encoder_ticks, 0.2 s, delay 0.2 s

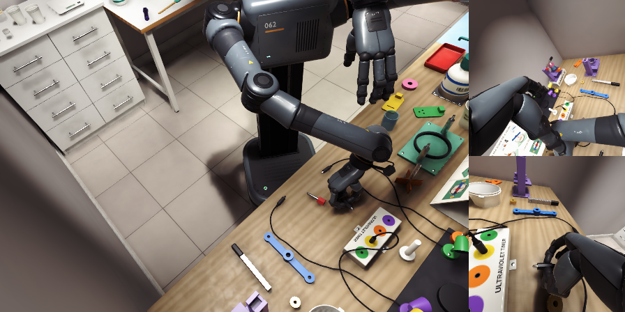R joints 83 5 -86 51 -120 93 -19, 583 73 28, 35 13 -93, 3 -99 -13, 0, tips 16 36 107, 25 57 108, 6 45 64, -14 42 56. L joints 104 60 -56 95 -97 98 -123, 510 47 461, 0 0 -100, -100 0 0, 96, tips 17 13 122, 29 -106 123, 6 -107 125, -18 -107 121. Torso joints 635. Base. Camera 996 -217 911, -60 -2 -80, 11 99 -12
2991,2106,1066,2627,678,3109,1833,0,16,36,107,25,57,108,6,45,64,-14,42,56,3233,2730,1415,3130,945,3167,650,96,17,13,122,29,-106,123,6,-107,125,-18,-107,121,635,0,0,2048

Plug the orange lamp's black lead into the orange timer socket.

2965,2175,1175,2629,799,3103,1774,0,19,45,103,24,48,104,6,45,64,-13,43,56,3233,2729,1414,3130,945,3167,650,96,17,13,122,29,-106,123,6,-107,125,-18,-107,121,635,0,0,2048
